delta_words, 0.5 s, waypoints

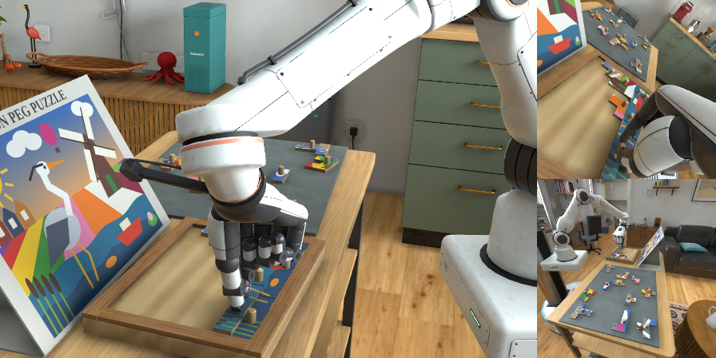R -22 481 802, 0 100 0, 31 0 95, 0, tips 21 53 177, 23 82 178, 9 63 96, -14 59 85, -31 58 77. Base. Camera 1301, 1 37 93, 100 -3 0

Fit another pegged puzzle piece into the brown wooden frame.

R down 3 near 1 open 1t500497500i500502500m500500500r500500500l501500500
